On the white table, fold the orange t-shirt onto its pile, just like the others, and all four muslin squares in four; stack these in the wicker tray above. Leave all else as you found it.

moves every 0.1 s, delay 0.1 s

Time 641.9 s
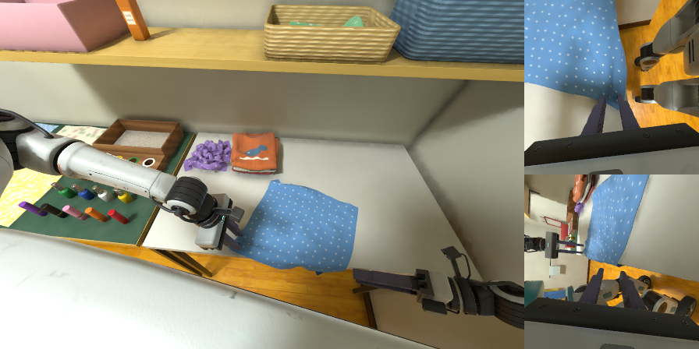C552 R565641265417550525549586491038e634554197 L484644289527596496488500401029e396550300 E514552

R504486504506489491500 L499489499500500500505e498491500
R504486506507488491500 L499487500
R504487507507488490506 L499487500
R503490508507488490500 L500489502500502500500
R502493509507488490500 L502491503500504500505
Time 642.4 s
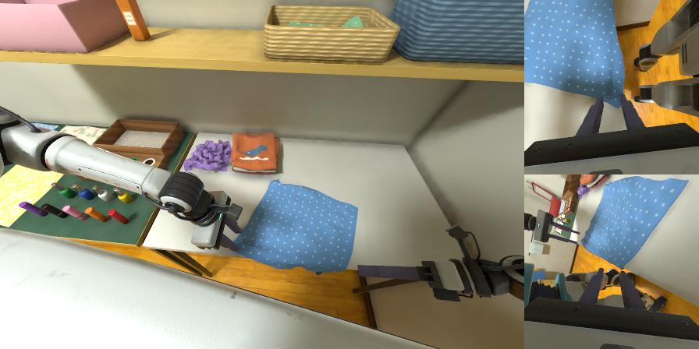C552 R567634267423562515564576512038e634550197 L483638289527596497488500401039e395547300 E514552

R502495511507488490500 L504492508500504501500
R501496512507488491508 L506493512500504501508
R501496512506489491500 L508494515500504501500
R501496512506489490500 L509494516500505501500
R501497511507488490500 L509495517500505501500
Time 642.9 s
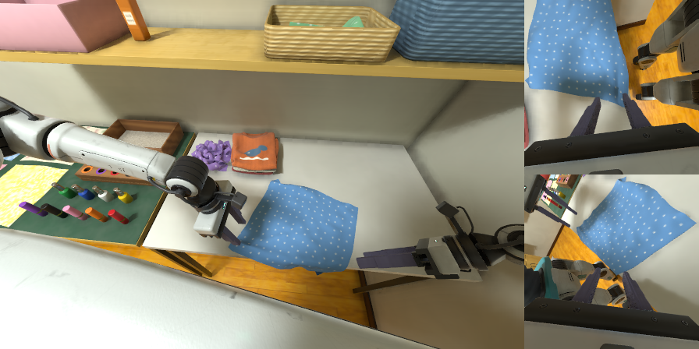C552 R568631273433574507571560537052e635552203 L486634294526596495481500402052e398544302 E514552

R500498510507488490500 L509496518500504501500
R500499510507488490500 L509497517500504501500
R501500508507488490500 L508498516501505501500
R500501505507489490500 L508499515501505501500e512496507
R499502505507489490500e500499510 L507500513500505501500e511496507
